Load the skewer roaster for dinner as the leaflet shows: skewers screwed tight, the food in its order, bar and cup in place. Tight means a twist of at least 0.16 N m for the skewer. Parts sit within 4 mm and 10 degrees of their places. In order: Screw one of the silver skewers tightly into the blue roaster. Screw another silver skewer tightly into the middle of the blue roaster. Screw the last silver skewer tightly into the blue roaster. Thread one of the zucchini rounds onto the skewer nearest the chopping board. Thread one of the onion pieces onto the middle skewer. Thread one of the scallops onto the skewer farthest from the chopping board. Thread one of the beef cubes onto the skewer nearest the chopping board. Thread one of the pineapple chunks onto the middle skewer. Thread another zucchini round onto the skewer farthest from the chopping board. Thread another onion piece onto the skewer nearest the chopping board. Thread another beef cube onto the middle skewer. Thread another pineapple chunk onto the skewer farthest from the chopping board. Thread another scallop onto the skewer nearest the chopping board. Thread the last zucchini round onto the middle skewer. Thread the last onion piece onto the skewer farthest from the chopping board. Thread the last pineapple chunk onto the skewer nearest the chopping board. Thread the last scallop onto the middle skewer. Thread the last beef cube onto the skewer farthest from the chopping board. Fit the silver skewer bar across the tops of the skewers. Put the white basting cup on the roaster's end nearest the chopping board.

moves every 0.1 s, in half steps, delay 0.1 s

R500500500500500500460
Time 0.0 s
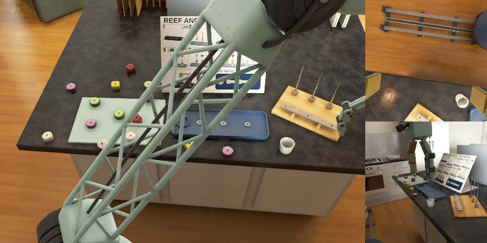C549 R633687402500600500400500508176e536550360

R496502517500500500460
R490504543500500500460
R486506574500500500460
R481508593500498500460
R479510604500498500460
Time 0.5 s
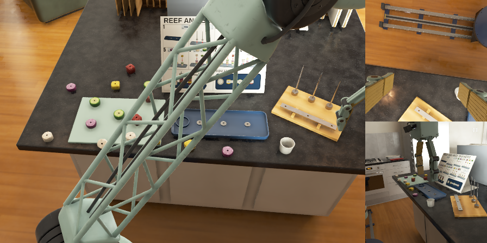C549 R631688413500600500400500508129e536552364

R478512607500498500460
R479510604502500499460
R479508604502500499460
R477510605502498499472
R478510607
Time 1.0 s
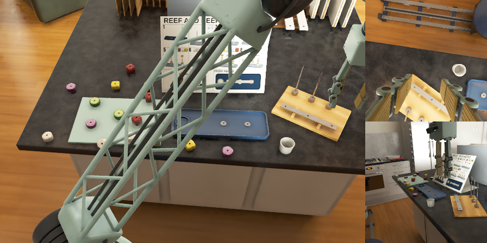C549 R625690441500600499400500507057e536558380

R479510603
R480510602504498500500
R479512604
R479510604
R477510605
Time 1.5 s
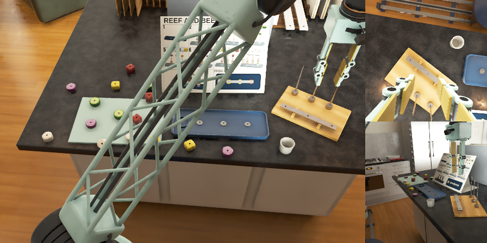C549 R620693469500600499400500506050e536568396

R480510606
R480510606504498498500
R479512604
R483518583
R490530552
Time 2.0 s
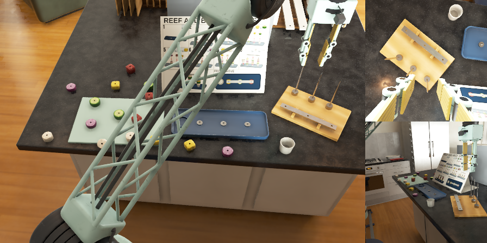C549 R614695497500600499400500505050e535581413

R497528523
hold
hold
hold
R500504500
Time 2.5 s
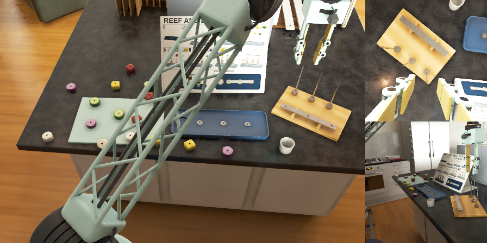C549 R613699502500600500400500505050e535586418

R501526502
R499552503
R500580504
R498596505
R501602506
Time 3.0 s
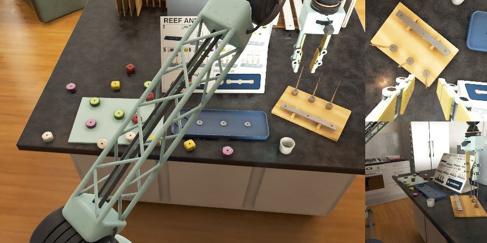C549 R613712502500600500400500505050e537589420

R499602503
R499596503
R498588501
R500568500
R500546500
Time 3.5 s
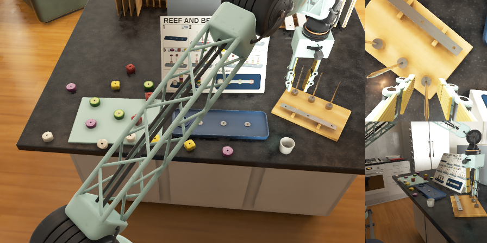C549 R613738503500600499400500505050e541600425

R500520500
R500506500
hold
hold
R500500500500500500460
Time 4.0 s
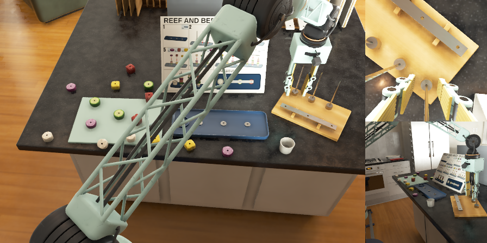C549 R613742503500600500400500505050e542603426

R500500500500500500460
R500500500500500500460
R500500500500500500460
R500500500500500500465
hold
hold
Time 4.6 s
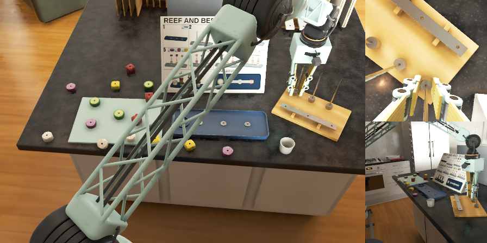C549 R613742503500600500400500505025e542603426

hold
R500478500
R492458497500496500500
R463454485500474500500
R430472473500450500500
R409486465498436501500
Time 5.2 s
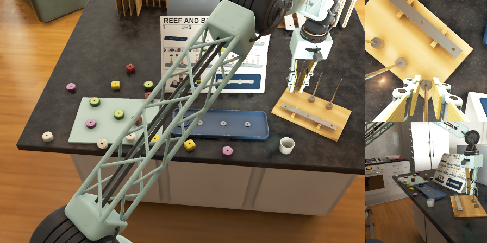C549 R610735502500600501400500497025e539597424

R403490461496430502500
R403494461495428504500
R403494461495426504500
R404494463497426503500
R404496463497426503500
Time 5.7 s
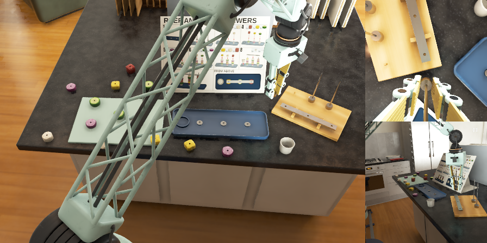C549 R585733492502600501422502438025e525577418

R404494463497428503500
R404494463495428504500
R404494463495428504500
R404496463497426503500
R404496463497426503500
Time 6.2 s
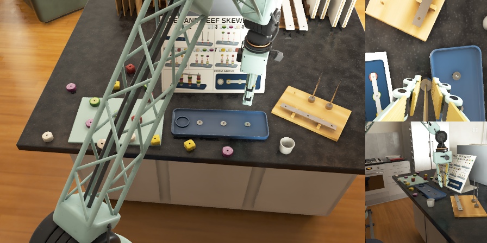C549 R559732483501600501478501402025e511564414

R404496463497426503500
R403496461497428503500
R406494462497428503500
R404496463497426503500
R406500464497430503500
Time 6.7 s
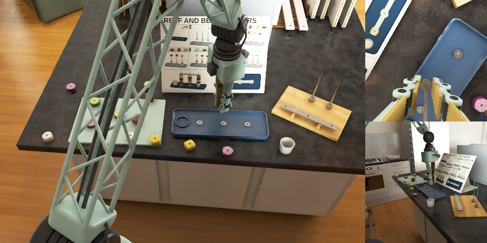C549 R536731473502600501538500408025e496553409

R424506469497446503500
R443508479497464503500
R470508491498484505500
hold
R503500501499500503500
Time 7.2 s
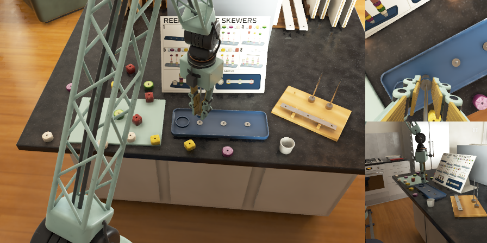C549 R516732466501600500578499438025e487549408

hold
hold
R500518500
R500534500
R501538502
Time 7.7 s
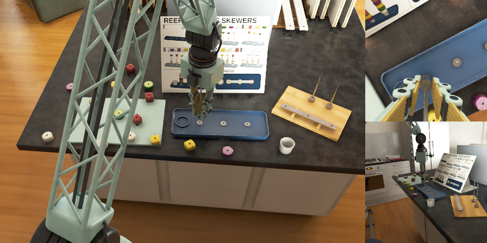C549 R516733466500600500578500438025e488550409

R500524500
R500514500
R500512500
R500508500
hold
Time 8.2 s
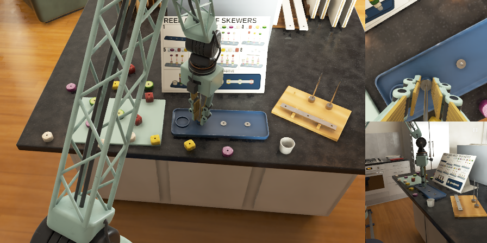C549 R516740466500600500578500438025e490553413

hold
hold
R500502500
R500506500500506500500
R500504500500532500500
R500502500500562500500
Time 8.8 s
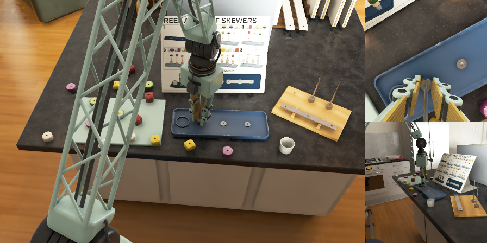C549 R516741466500600500577500437025e490554414

R500502500500576500500
R500500500500578500500
R498500501500580500500
R498500501500580500500
R500500500500578500500
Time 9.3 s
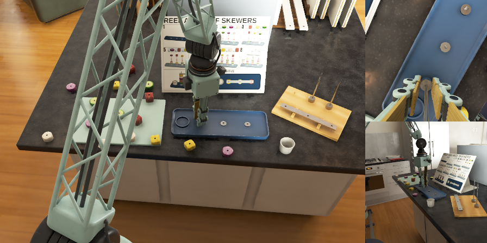C549 R516741466500600500522500403025e490554414

R500500500500578500500
R500500500500578500500
R498500501500578500500
R500500500501578502500
R500500500501578502500
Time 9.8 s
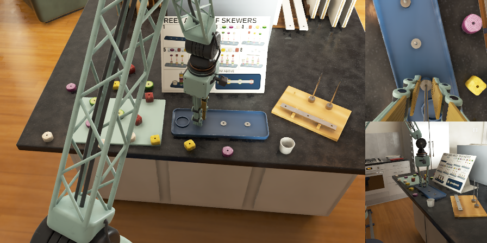C549 R516741466500600500452500412025e490554414

R500500500500578500500
R499500503499578498500
R499500503499578498500
R501500502501576502500
R500500500501578502500
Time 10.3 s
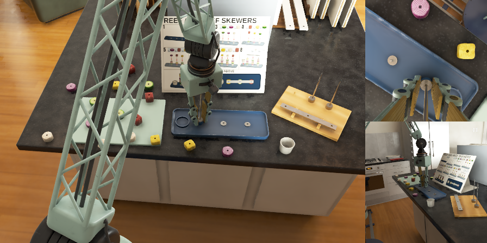C549 R516742466501600500405501467025e490554414

R500500500502578499500
R500500500500578500500
R501500502500578500500
R501500502500580500500
R500500500502578499500
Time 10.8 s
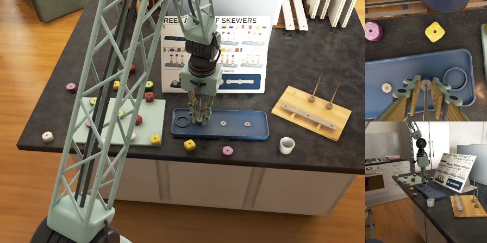C549 R516742466500600500408500539025e490554414

R500500500502578499500
R500500500500578500500
R501500502499578503500
R500500500501578502500
R500500500502578499500
